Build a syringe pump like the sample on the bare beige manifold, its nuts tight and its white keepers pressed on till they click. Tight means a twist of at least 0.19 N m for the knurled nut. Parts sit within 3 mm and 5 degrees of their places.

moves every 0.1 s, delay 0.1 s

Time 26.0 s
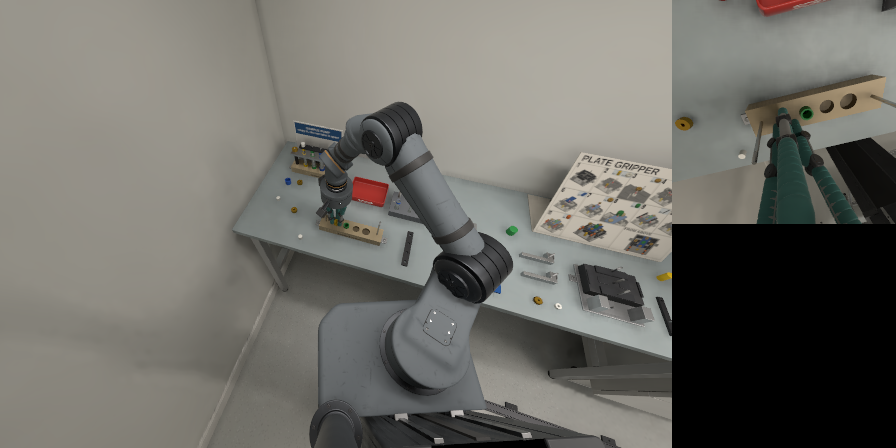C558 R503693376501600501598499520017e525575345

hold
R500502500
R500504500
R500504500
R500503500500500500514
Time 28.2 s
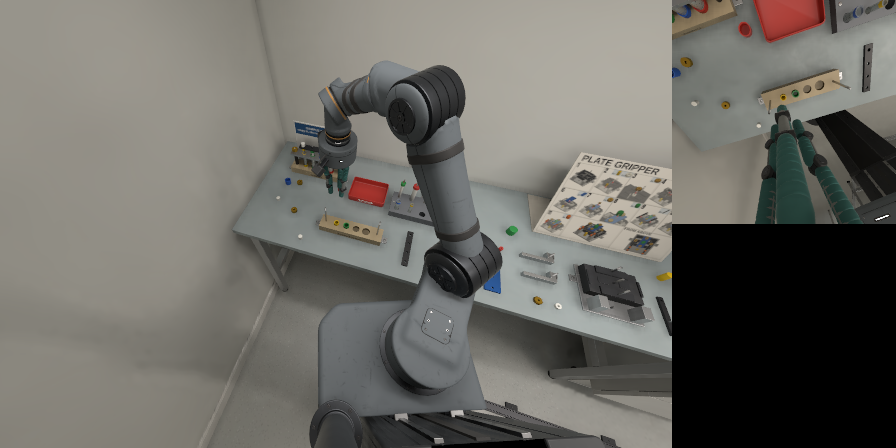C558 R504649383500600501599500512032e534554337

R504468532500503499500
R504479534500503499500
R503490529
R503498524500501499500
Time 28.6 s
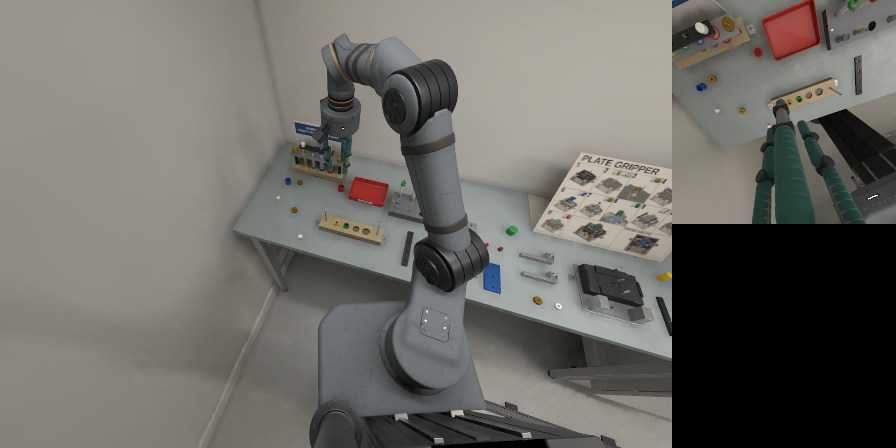C558 R505639395500600501600500509044e533556342

R503504524500502500500
R503509529
R504520534501502500500
R503532535501503500500
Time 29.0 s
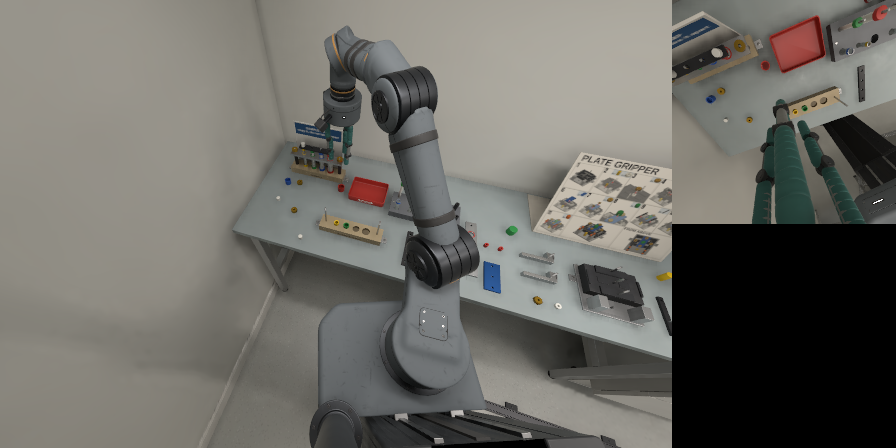C558 R507643408500600500600500506044e529565354

R502541530501503500500e496535526
R501546524501503500500
R502548519501503500500
R500549515501503500500
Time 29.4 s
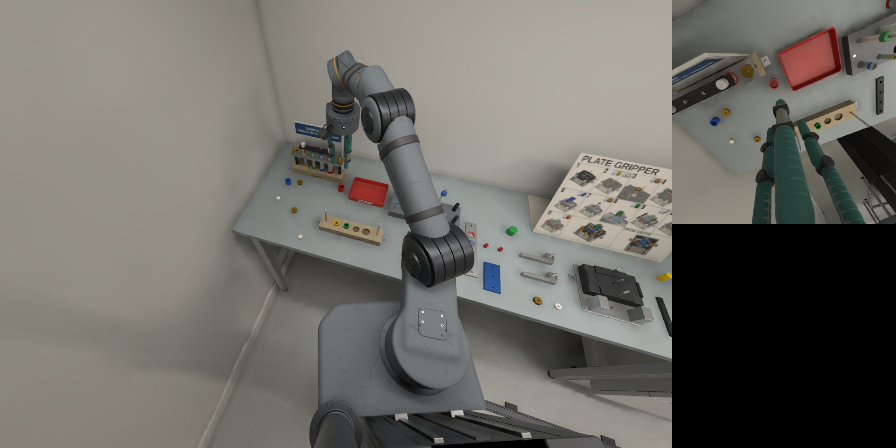C558 R508663419500600499600500501044e526581365

R500551512502503500500
R499551510502503501500
R500548508501503501500
R499542506501503500500
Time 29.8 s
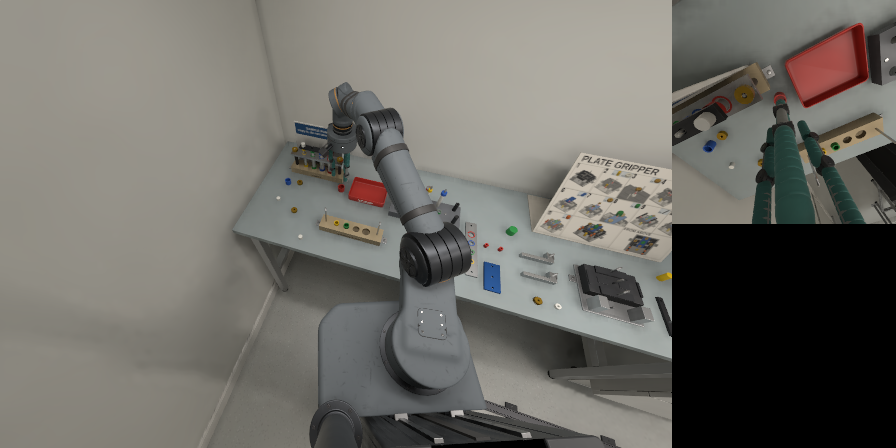C558 R508685423500600499600500497044e525595370

R499531503
R499520501
R500510501
hold
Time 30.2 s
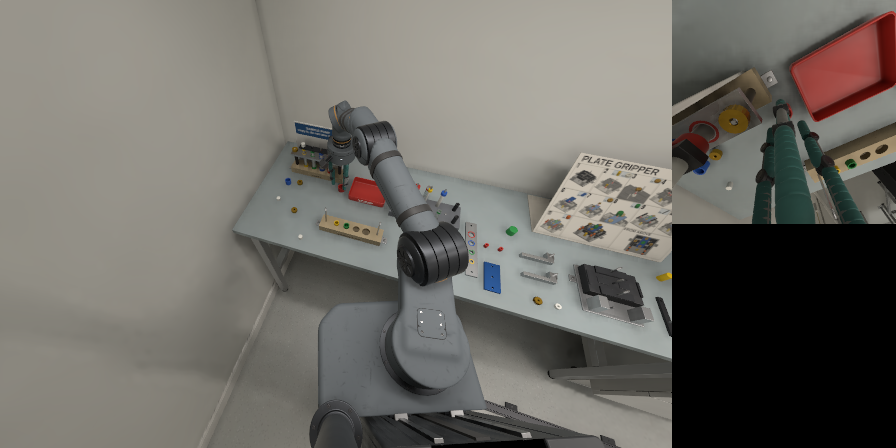C558 R508694424501600500600499495044e524601371

R500501501
hold
hold
hold
hold
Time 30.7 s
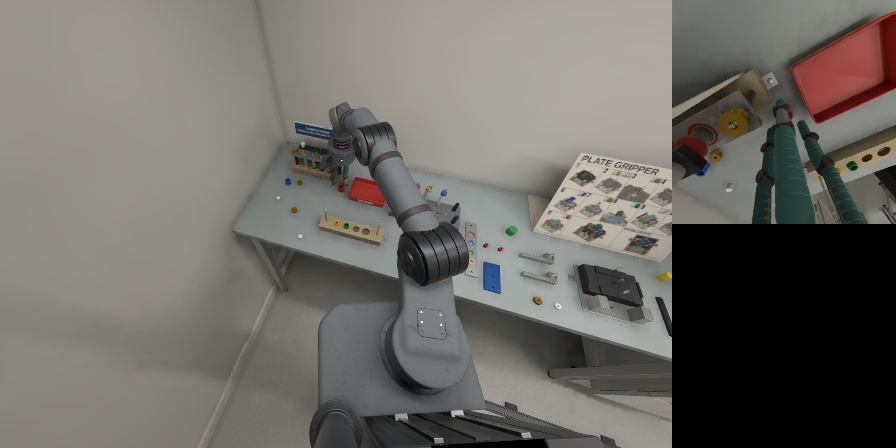C558 R508695424500600500600500495044e524602371

R501504499
R501509499500500501500
R501511499
R500509500
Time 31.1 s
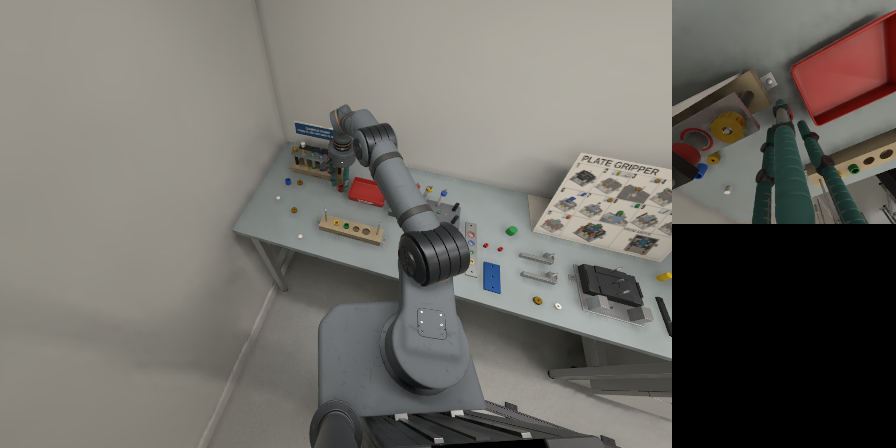C558 R508698424500600500600500495044e525603371

R500506500
R500503500
hold
hold
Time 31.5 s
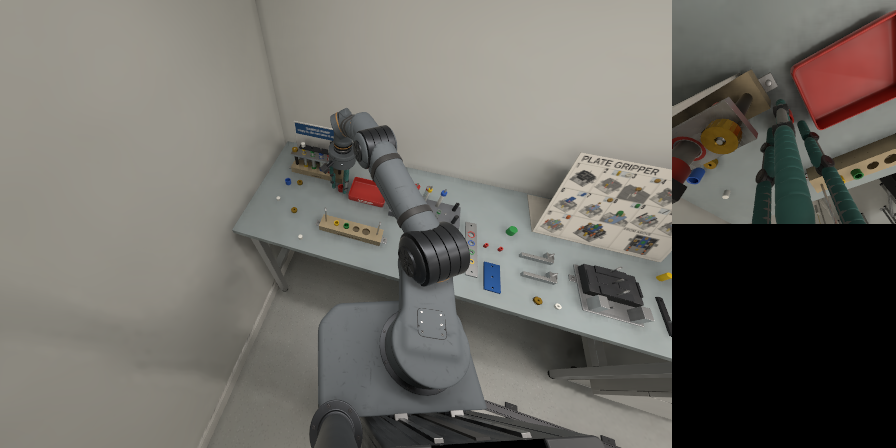C558 R508700424499600500600501495045e525604371

R500500500500500500475
hold
hold
hold
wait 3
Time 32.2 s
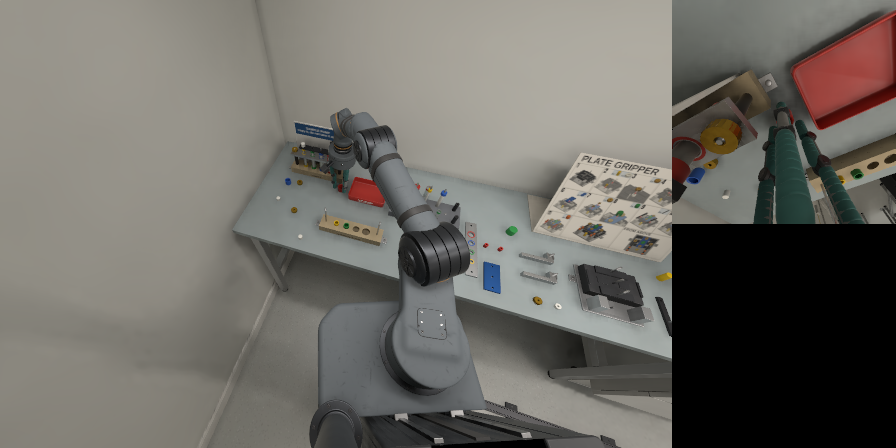C558 R508700424499600500600501495028e525604371

hold
hold
hold
R500500500500500500490
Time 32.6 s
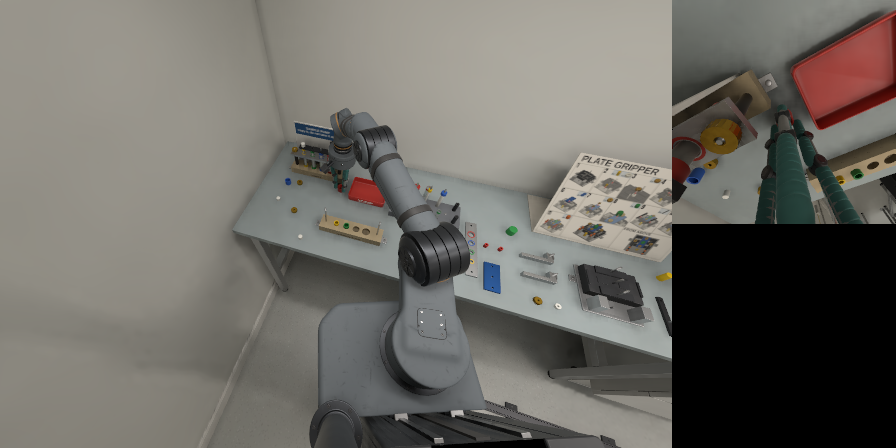C558 R508700424499600500600501495027e525604371

hold
hold
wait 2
R500494500e501499500
R501486498500499500500e504492497
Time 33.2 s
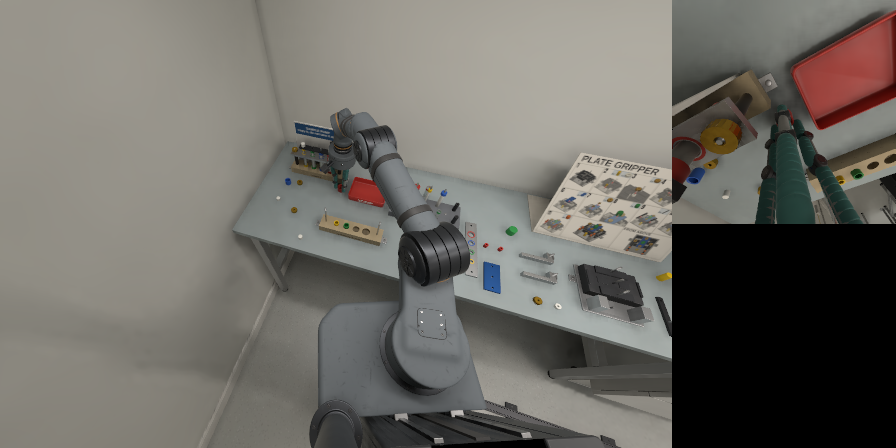C558 R508700424499600500600501495027e525604371

R505478490500498500500
R508475480500497500500
R513477467499495500500
R517483456499494500500
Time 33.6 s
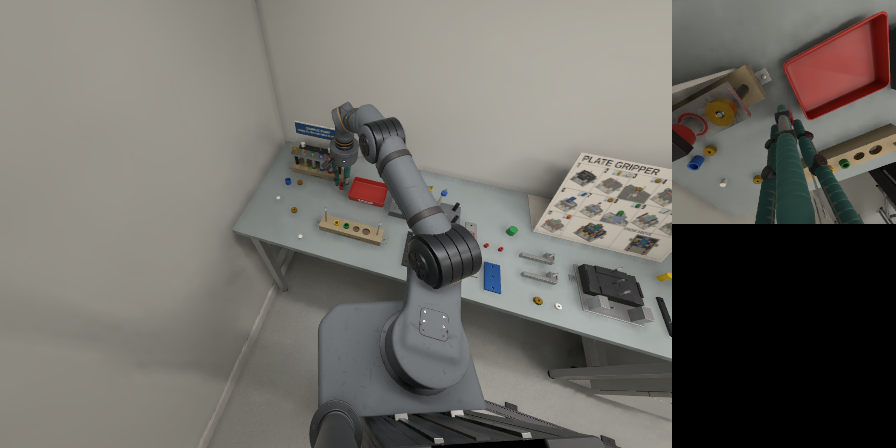C558 R510690418500600501600500499027e531590364

R519490451499494500500
R520495449498494500500
R520498449498494500500
R520500450498494500500
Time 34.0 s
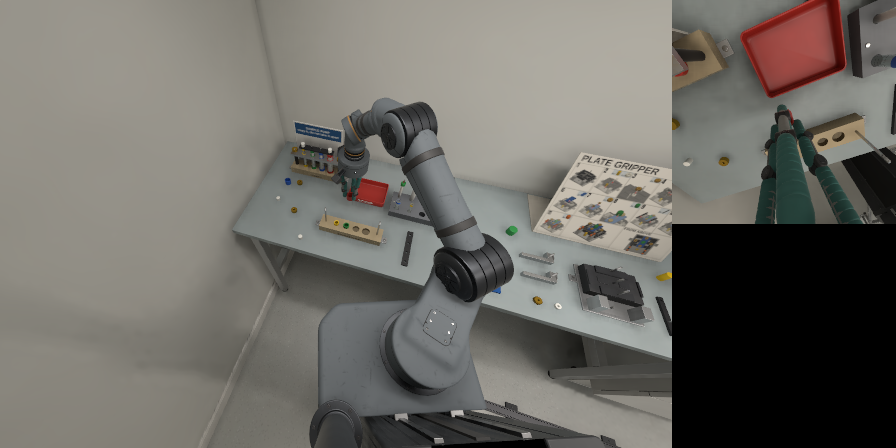C558 R518686397500600502600500509027e540576350

R520501450498494500500
R519501451498494499500
R517503458499495499500
R513506466499496500500
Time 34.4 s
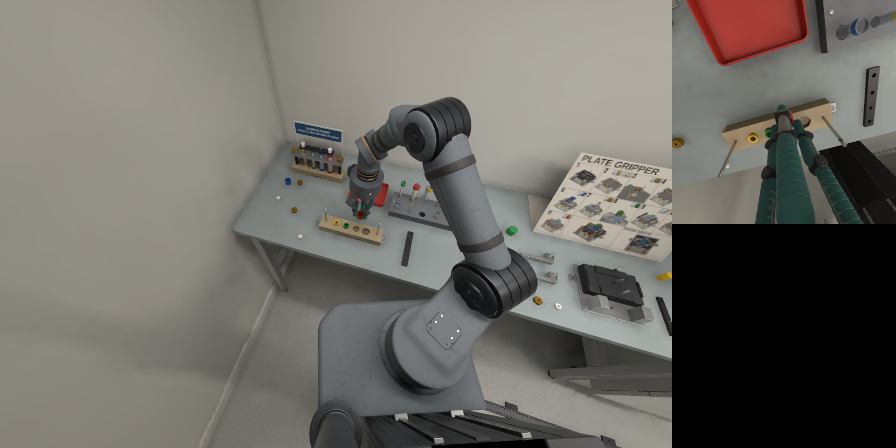C558 R527686375500600501598500518027e545568338

R508508480
R503508492499499500500
R501507498
R500504500
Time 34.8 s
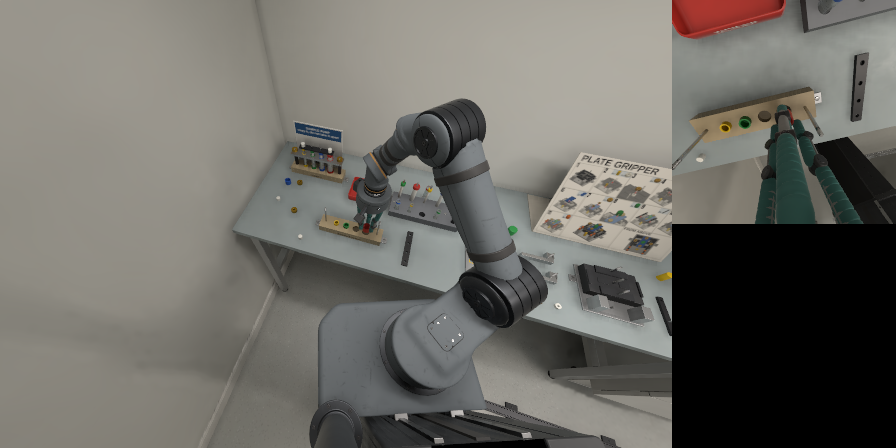C558 R530689367500600500598500521027e546568336

hold
hold
hold
R500501500
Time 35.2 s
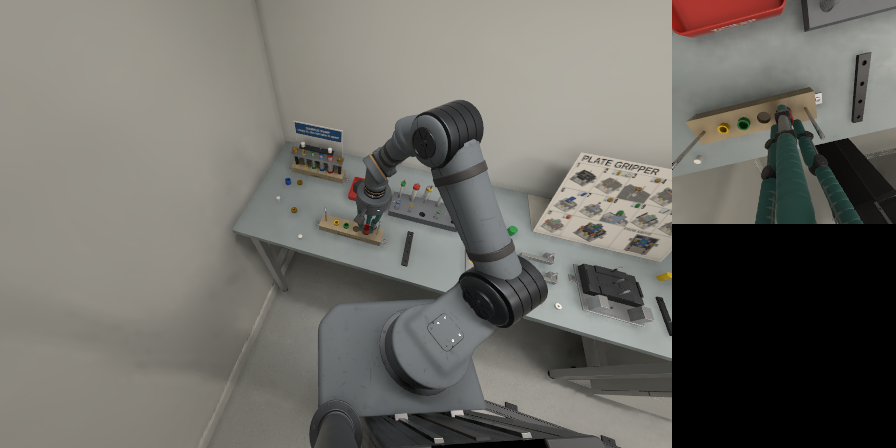C558 R530690367500600500598500521027e546568336

hold
hold
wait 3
R500501500499500500500
R500502500499499500500
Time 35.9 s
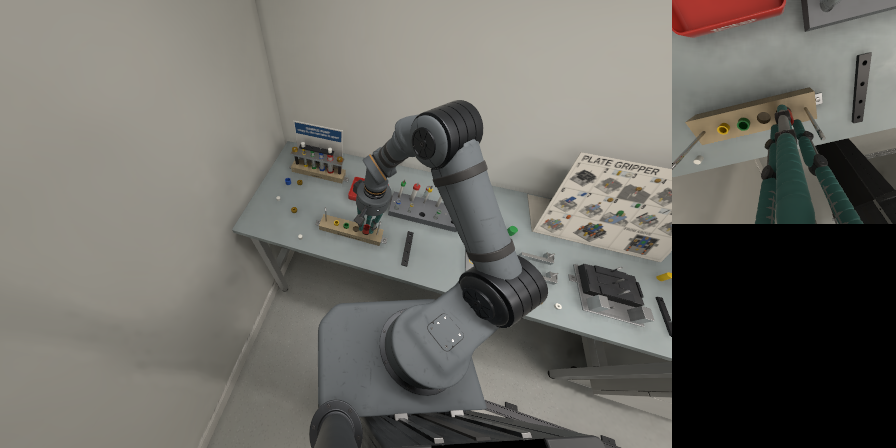C558 R530690367500600500598500521027e546568336

R500503500e501505500
R500504500
R500503500
R500503500
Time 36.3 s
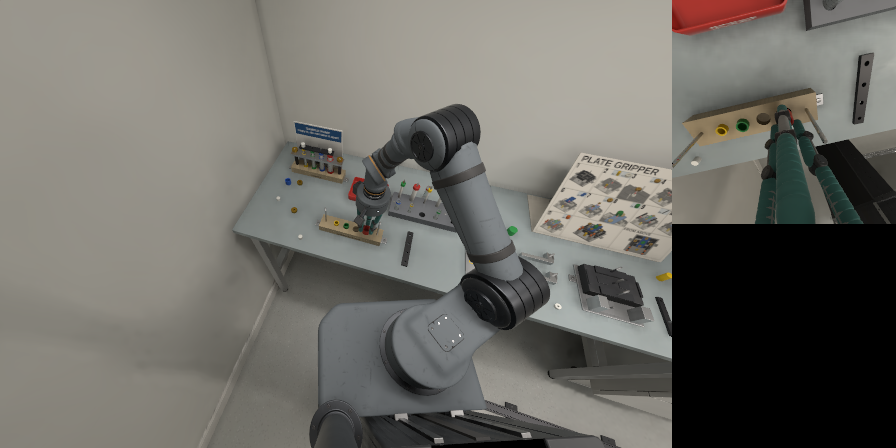C558 R530692367500600499598500522027e546570337

R500504500
R500504500
hold
hold
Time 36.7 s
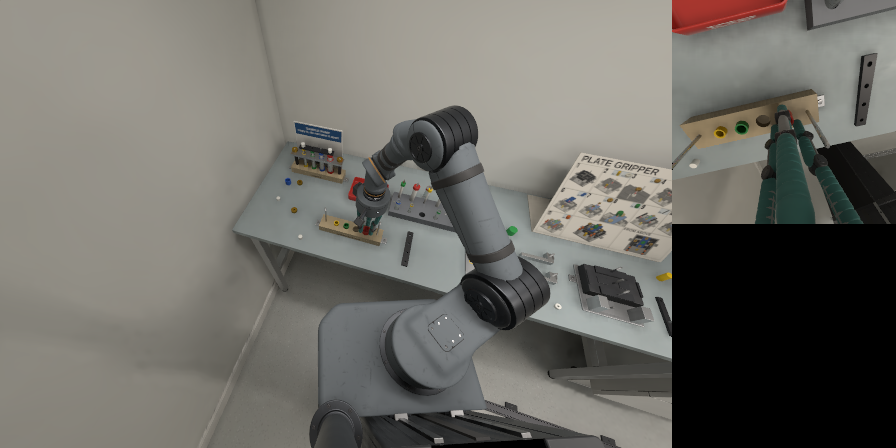C558 R530693367500600499598500521027e546571337

hold
R500502500
R500504500
R500505500
R500504500500500500514
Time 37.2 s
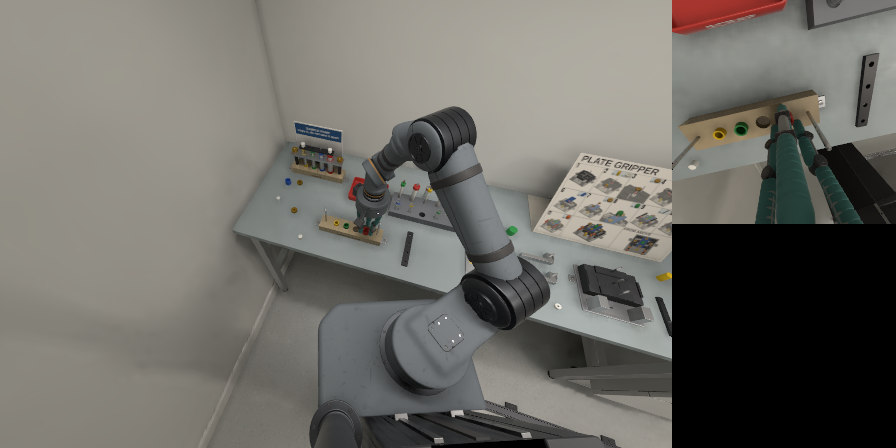C558 R530695367500600499598500522027e545572338

R500502500500500500508
hold
hold
hold
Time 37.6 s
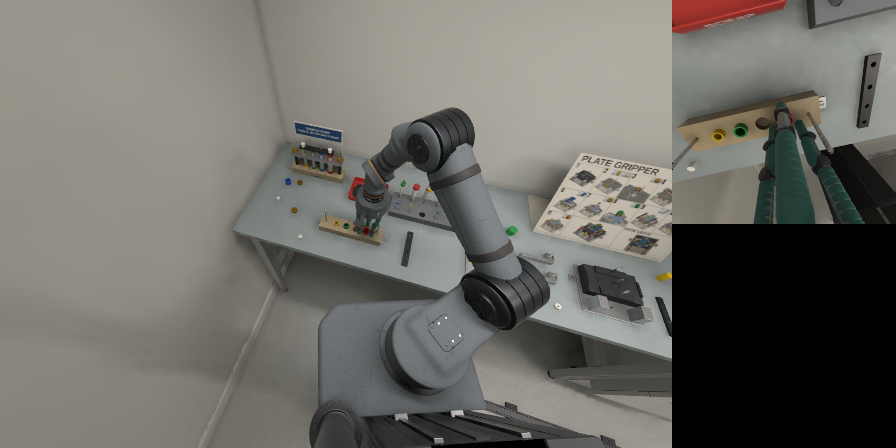C558 R530695367500600499598500522035e545573338

hold
R500493499
R500486500
R496481503501497500500
R491478507502495501512
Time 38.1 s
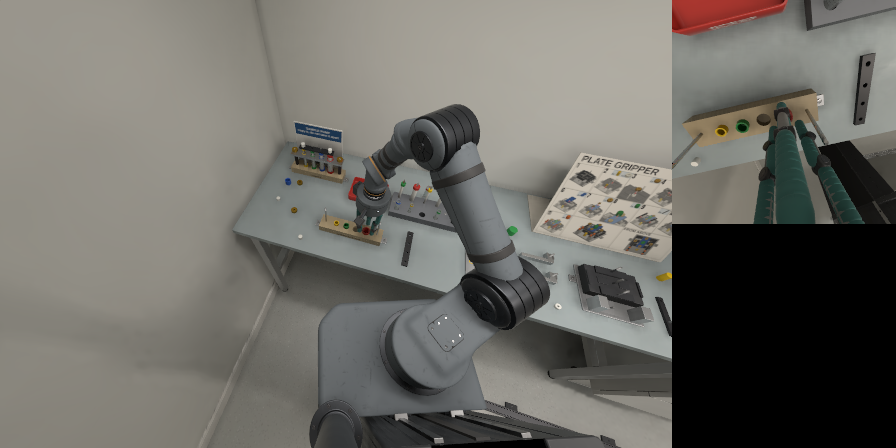C558 R529691368500600500598500522035e546570337

R479478517503493502500
R468481526504490502500
R461488531505489501500
R458494533505489502500
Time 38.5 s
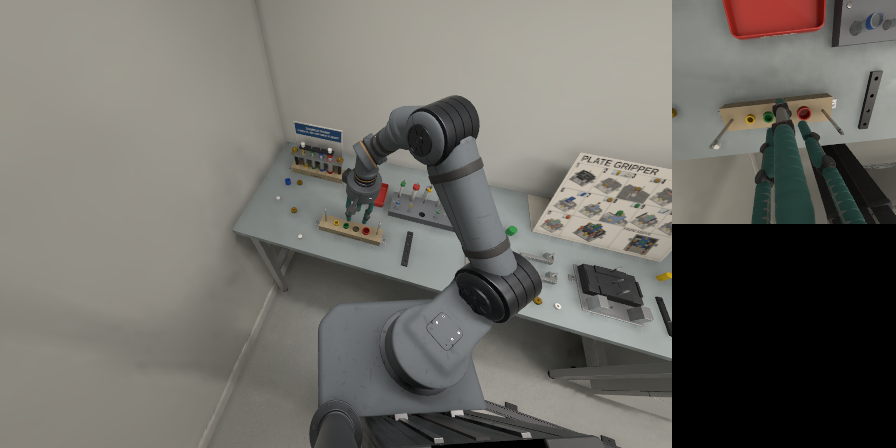C558 R519682376497600505594501534047e543566336

R458498533506489502500
R459500534506489502500
R458501534506489501500
R458502534507489501500
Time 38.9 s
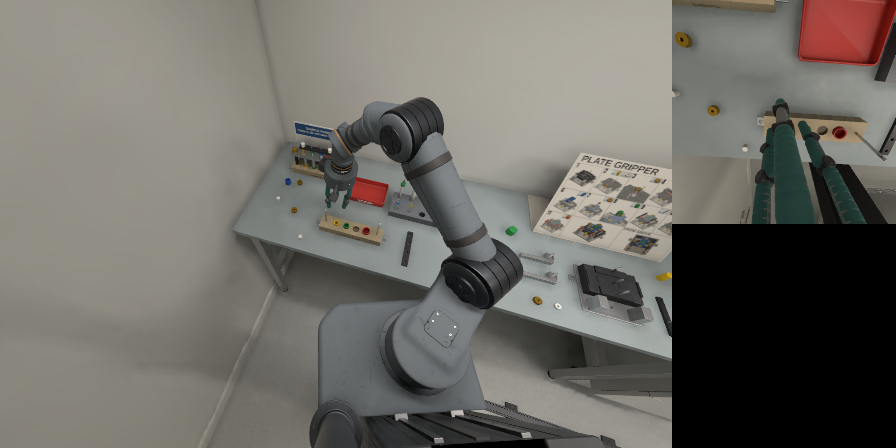C558 R498682393493599512586500552047e530573345

R458502534507489501500
R458501534507489502500e477521513
R458501535507489501500e476524513
R458502535508490501500e474523513
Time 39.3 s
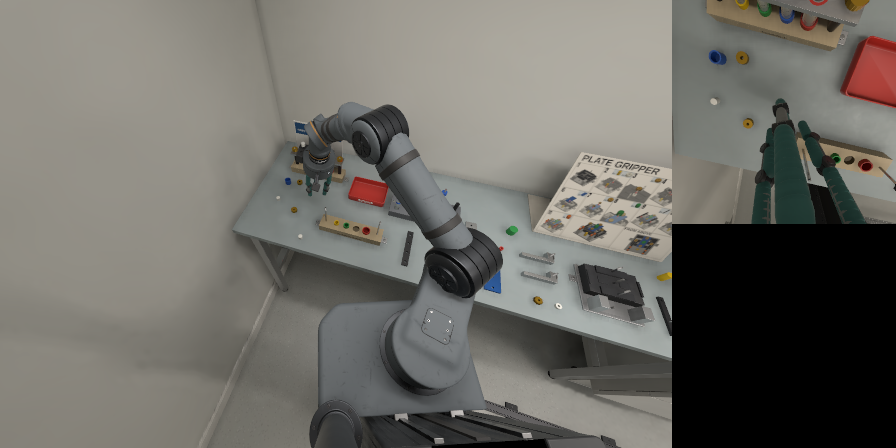C558 R480682408489598519576495565047e519582352

R457502535508490501500
R458504534508489500500
R459506535508489500500
R461510534508490500500
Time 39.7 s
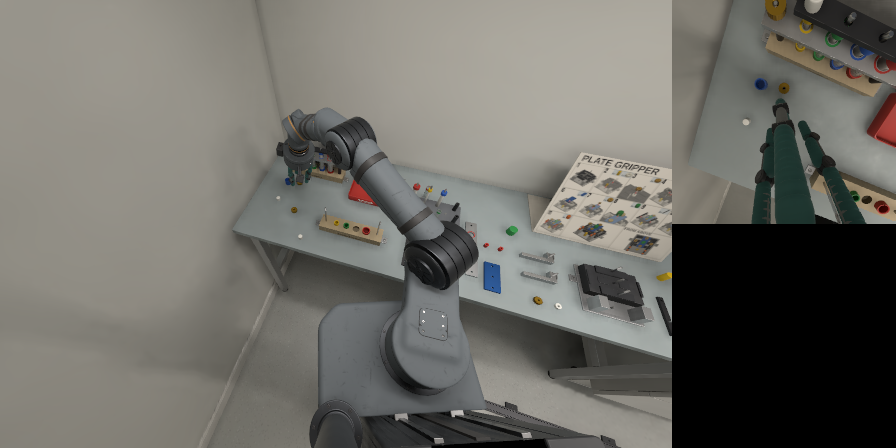C558 R462684423486595527564489576047e505593359

R467515529507491500500
R475518523506492500500
R487516515505495500500
R495512508504498501500
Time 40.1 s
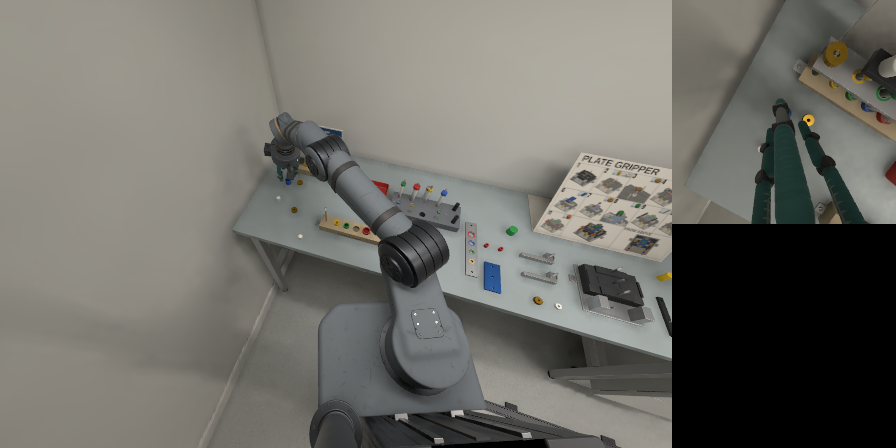C558 R452690432483594531555483582047e497604362

R500507504
R501503502
R499501501
hold
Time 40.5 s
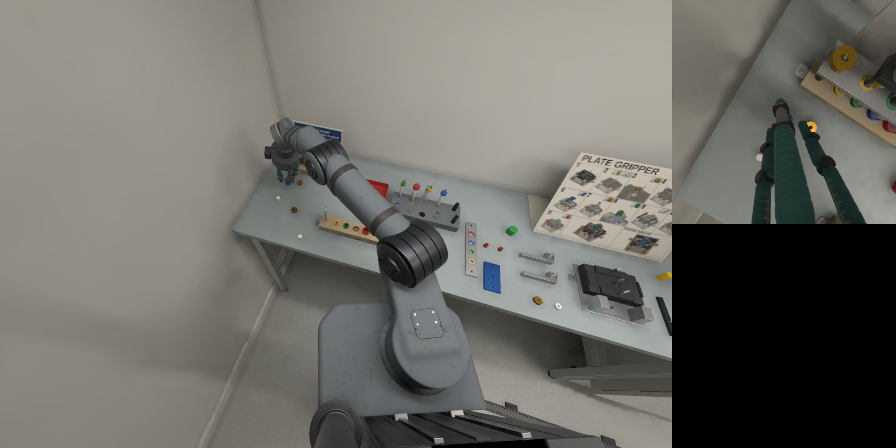C558 R451692434482593533555482582047e495608362

hold
hold
hold
hold
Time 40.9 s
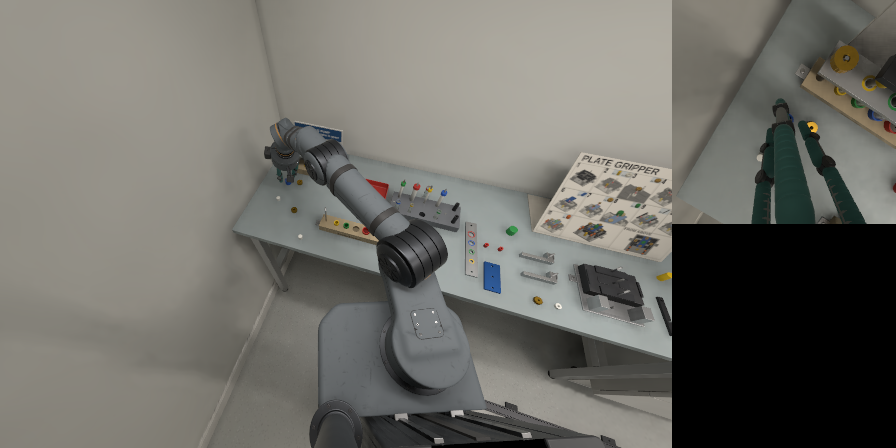C558 R451693434482593533555481581047e495608362

hold
R501508502
R502515504500500499500
R501518504
R498515504
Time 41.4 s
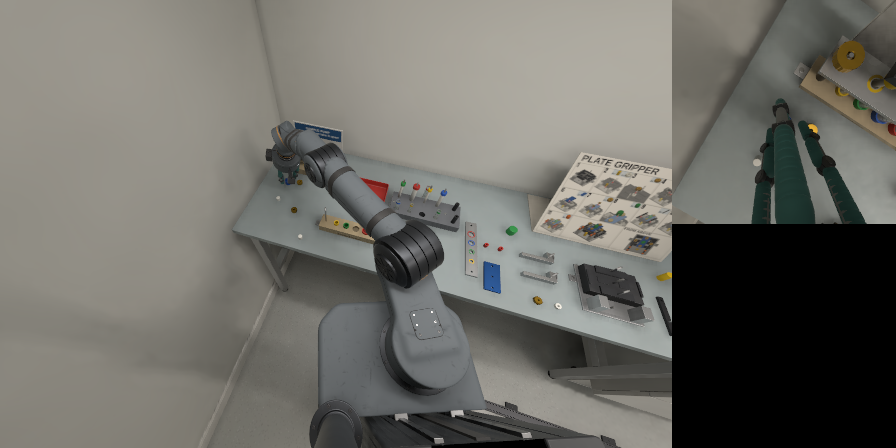C558 R451698435483593533555481582047e494613363

R499509503
R499503501500500500477
R500501500
hold
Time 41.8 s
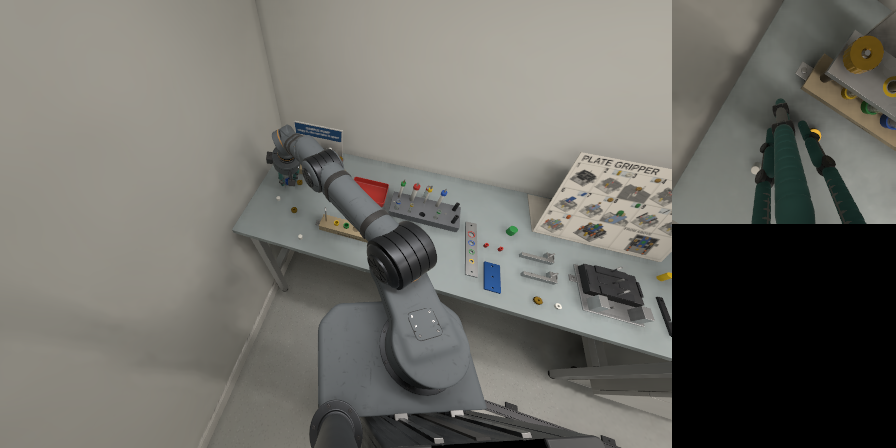C558 R451700435483593533555481582045e493616363

hold
hold
hold
hold
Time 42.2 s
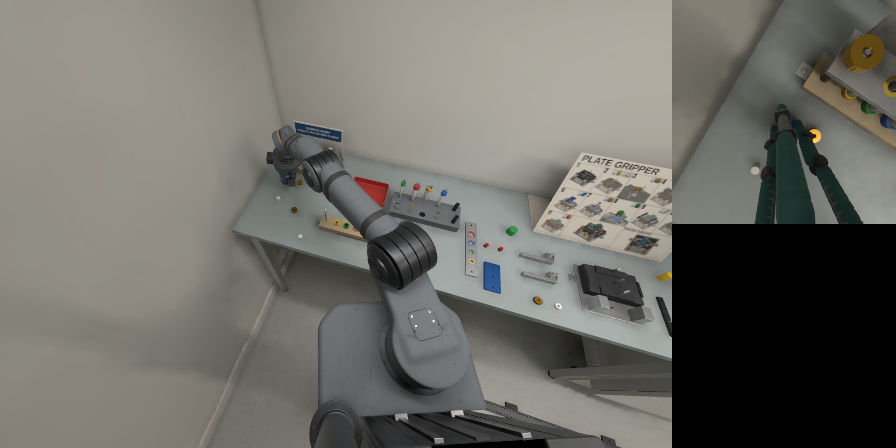C558 R451700436483593533555481582028e493616363

R500500500500500500495
R500499500
R502494498
R505489494
R514489486500501500500
R524492476500502500500e524461491
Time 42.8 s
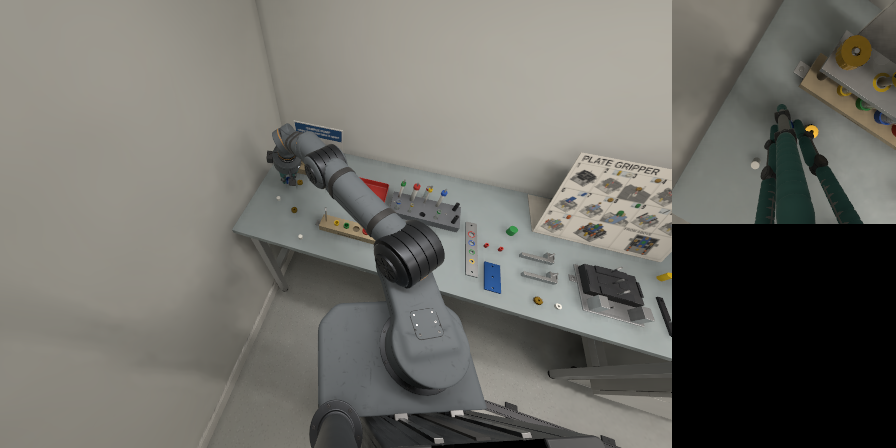C558 R453697434483593533555481581028e495612362

R531496468499502501500e529460487
R533498463499502501500e528465484
R530503467498502500500e524478485
R523507475e516488490
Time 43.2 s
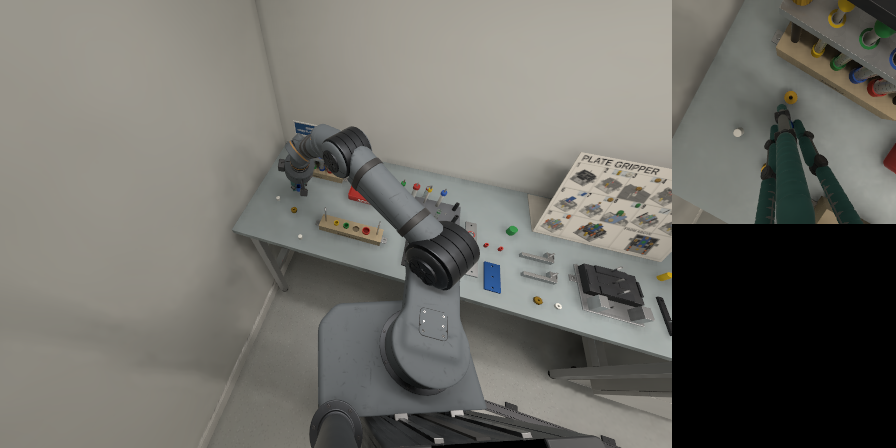C558 R465695420483592535558480579028e507596357

R512511486
R504512494
R501509499500501499500
R500504501500501500518
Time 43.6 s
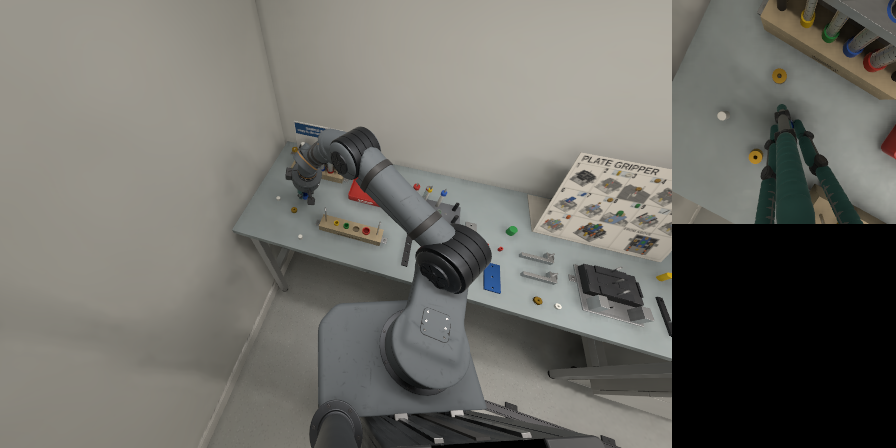C558 R471700415484593534559481579028e511594354

R499501500
hold
hold
hold
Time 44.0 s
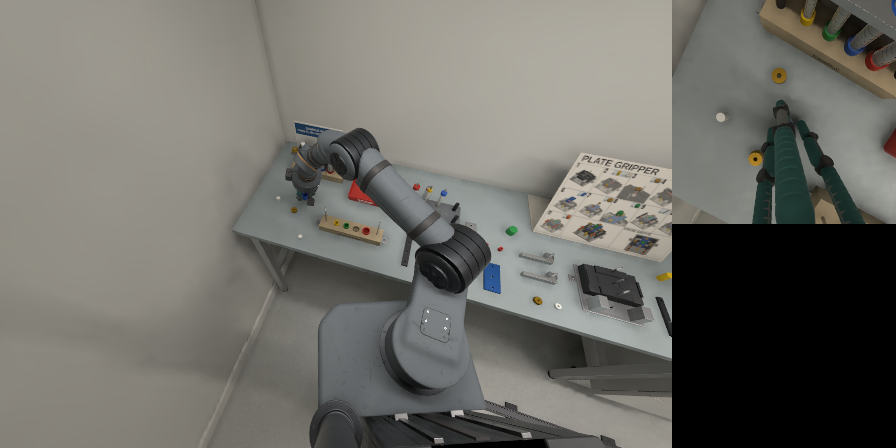C558 R470701415484593534559482579046e511595354

hold
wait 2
R501494499
R502488497
R502489497497505500500
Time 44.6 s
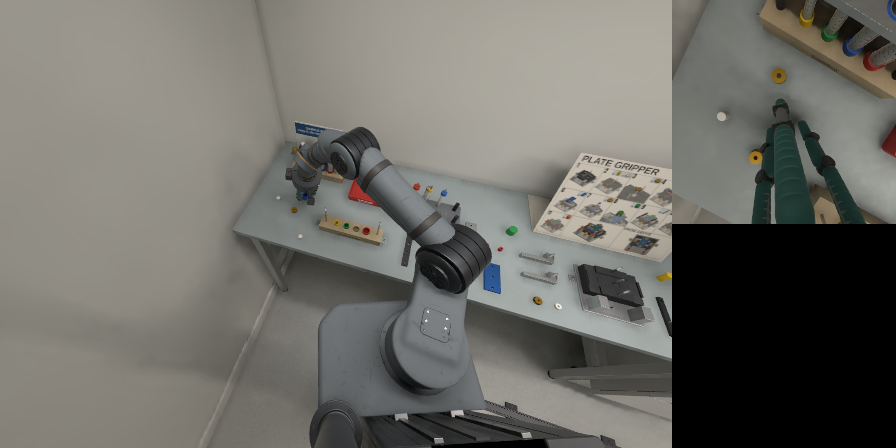C558 R471699414484593534559482579046e511594354

R501495498493510501500
R499497499491514501500
R500497499490515501494
R500496498491515500500
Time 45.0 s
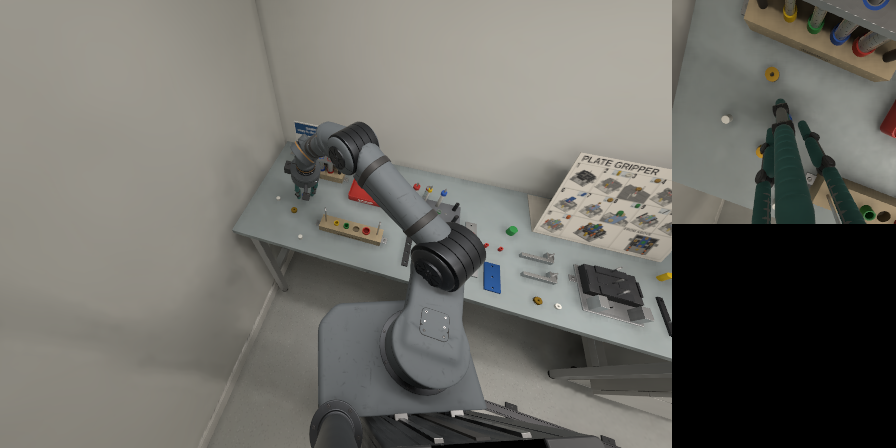C558 R471696413488596525573492568046e510592356

R501497498491515500500
R500497499491516499500
R500497500491516499500
R499497500492515498500
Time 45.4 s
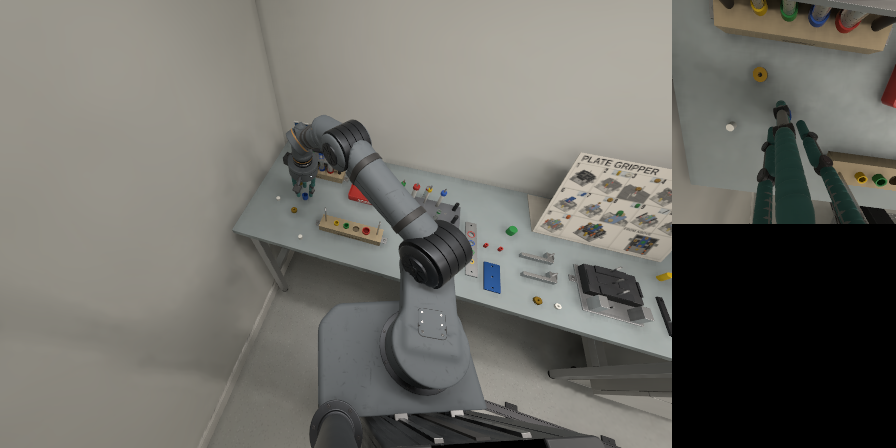C558 R471694413493599515586499551041e507593359

R500497500492515498500
R499497501493516497500
R500499501493515497500
R499502500495511498500
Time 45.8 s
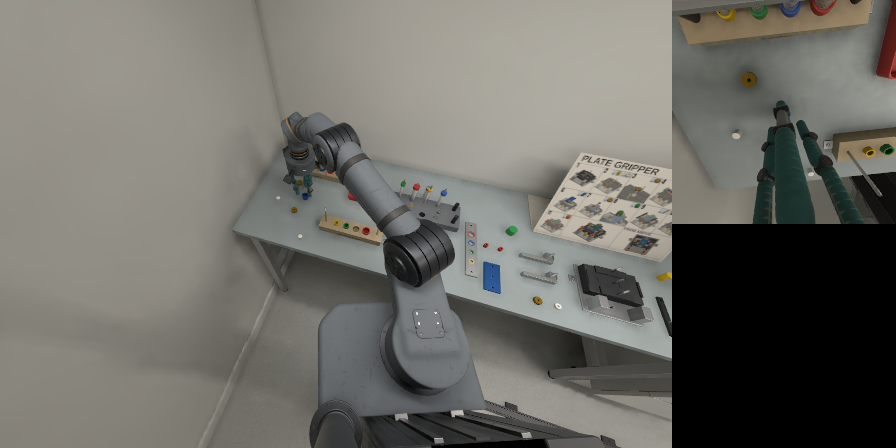C558 R471693413498600504596501529041e502597363

R500505500498506499500
R500504500499502499500
R500502501
hold
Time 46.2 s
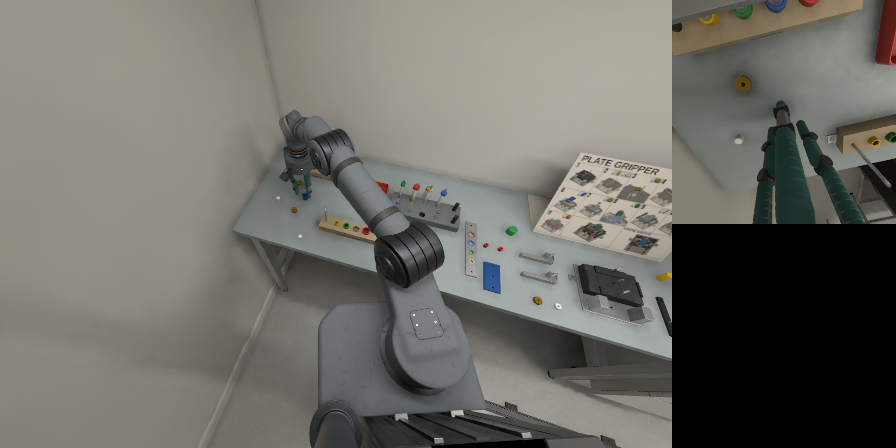C558 R471694413500600500598500521041e499602364

hold
hold
hold
hold
R500505501
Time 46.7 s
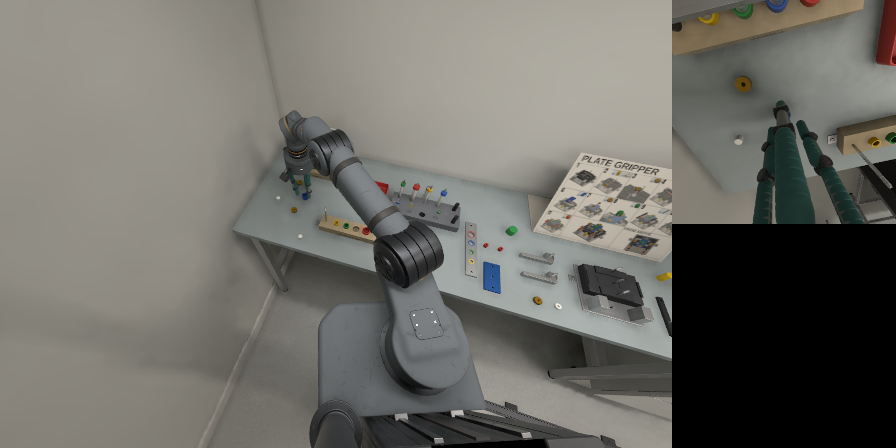C558 R471695413500600500598500521041e498603365

R500509501
R500511500
R500510500
R501507500
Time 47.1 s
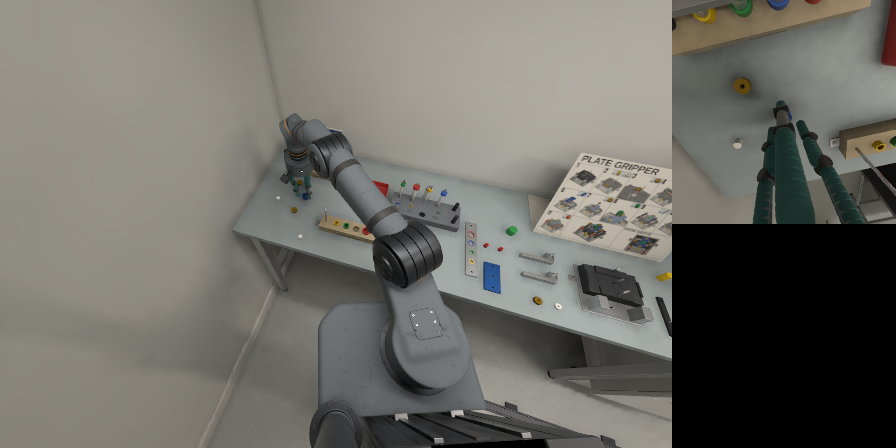C558 R471699413500600499598500521040e498606365

R500503501
hold
hold
hold
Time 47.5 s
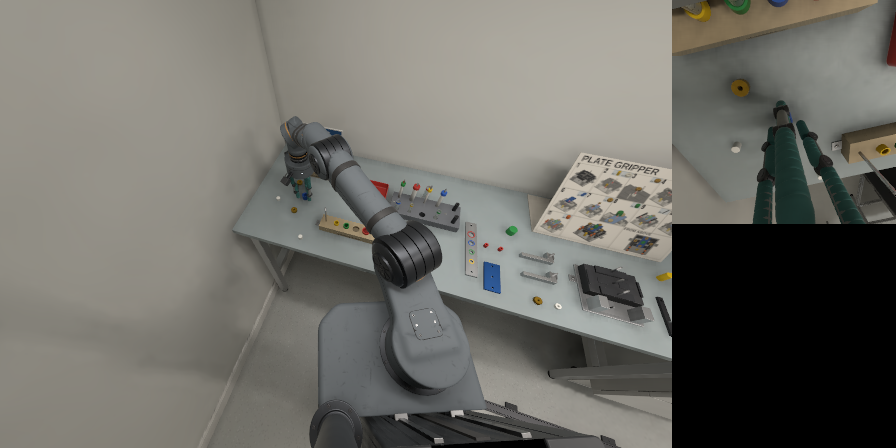C558 R471700413500600500598500521041e498607365

R500500500501500500475
hold
hold
hold
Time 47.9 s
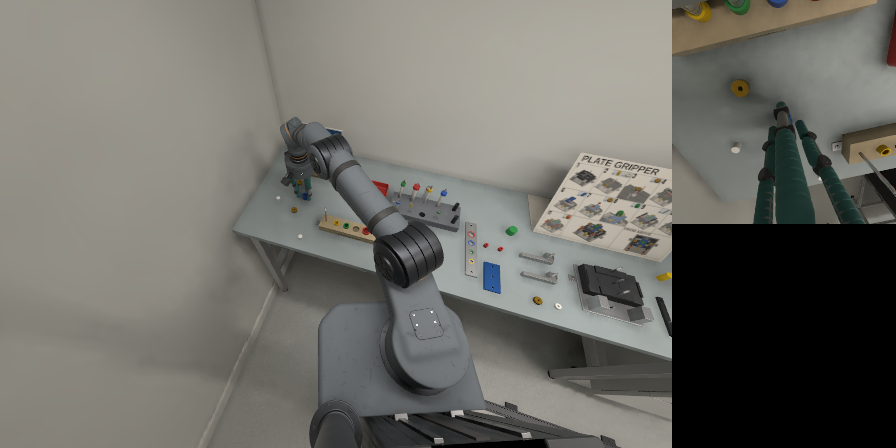C558 R471700413500600501598500521030e498606365

hold
hold
hold
hold
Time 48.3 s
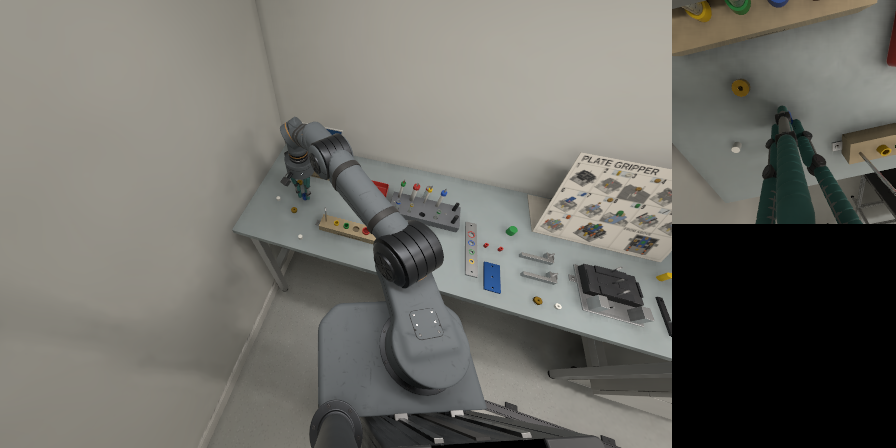C558 R471700413500600501598500521023e498606365

R500500500500500500490
hold
hold
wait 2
R502495498
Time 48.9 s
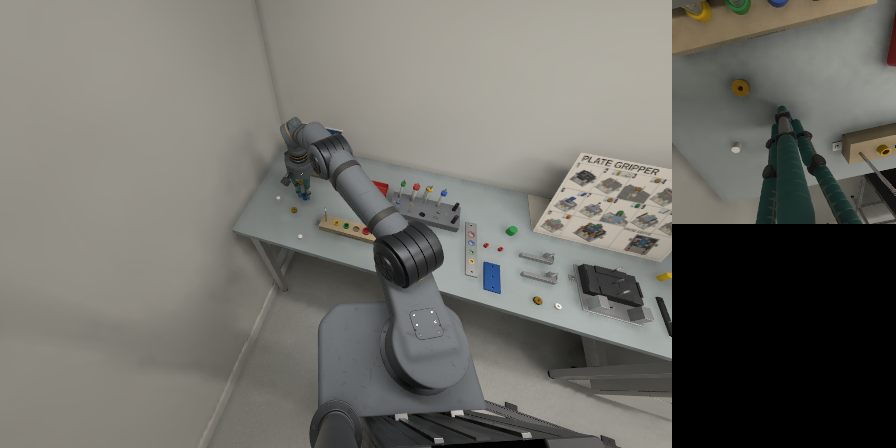C558 R471700413500600501598500521023e498606365

R506491495500501500500
R516489487
R526490479499501501500
R536489471499502501500e534465488
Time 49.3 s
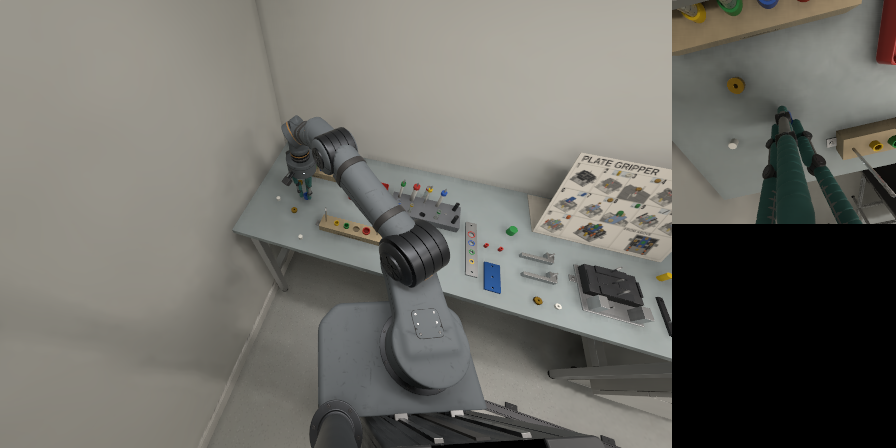C558 R474697411500600501598499521023e502599363

R541489465499502500500
R542488463498502500500
R541488464498502500500
R541489465498502499500
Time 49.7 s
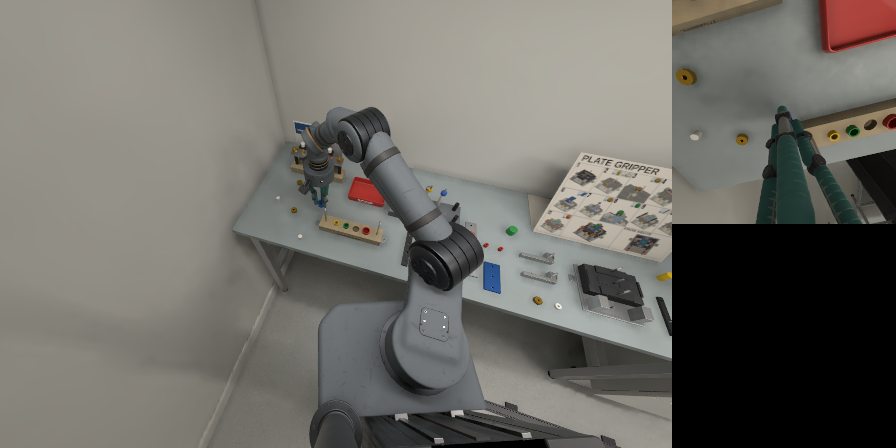C558 R492691395499600502598501518023e520579354

R542489464498502499500
R542490464498502499500
R541492465498503499500
R535498471
